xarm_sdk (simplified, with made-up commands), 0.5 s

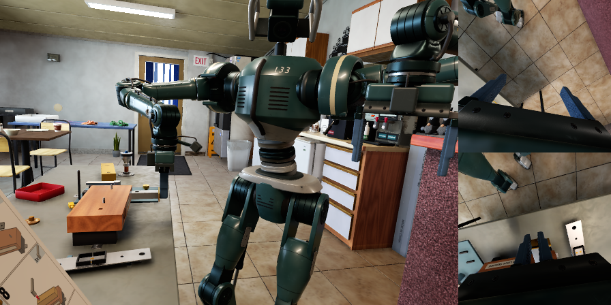R 373 -131 125, 0 0 -100, 62 78 -1, 14. L 327 392 302, 0 0 -100, 0 100 0, 110. Base. Camera 843 443 373, -78 -60 -17, -61 79 7
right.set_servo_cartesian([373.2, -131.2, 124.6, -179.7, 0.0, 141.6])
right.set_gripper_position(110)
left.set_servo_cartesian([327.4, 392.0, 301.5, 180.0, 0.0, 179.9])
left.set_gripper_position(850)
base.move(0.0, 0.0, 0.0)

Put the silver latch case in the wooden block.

right.set_servo_cartesian([373.8, -133.2, 76.7, -179.7, 0.0, 141.6])
right.set_gripper_position(3)
left.set_servo_cartesian([327.4, 391.9, 301.5, 180.0, 0.0, 179.9])
base.move(-0.1, 0.1, 0.0)
